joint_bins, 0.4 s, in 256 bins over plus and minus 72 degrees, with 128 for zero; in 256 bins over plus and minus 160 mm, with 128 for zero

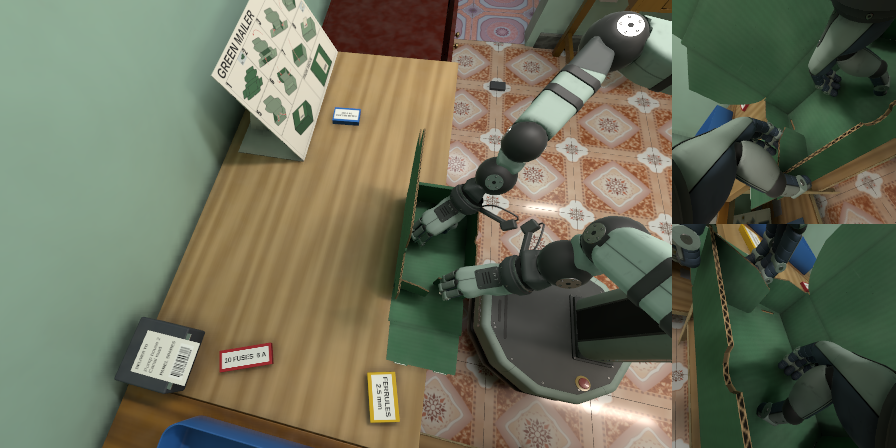R joints 96 21 72 88 42 14 -61, 563 -6 814, 1 1 -100, 81 58 1, 50, tips 11 6 104, 17 68 105, 3 69 105, -11 71 103. L joints 122 13 51 113 63 17 20, 500 106 859, -1 1 -100, -97 -26 0, 52, tips 13 -8 104, 17 -75 106, 4 -71 105, -10 -72 102. Torso joints 657. Base. Camera 671 290 1510, 16 -37 -92, -97 -23 -7

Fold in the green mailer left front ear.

128 128 128 128 128 128 128 151 128 128 128 128 128 128 128 128 128 128 128 128 128 129 128 129 123 130 120 137 128 124 128 128 127 128 128 133 128 128 133 128 128 128 128 128
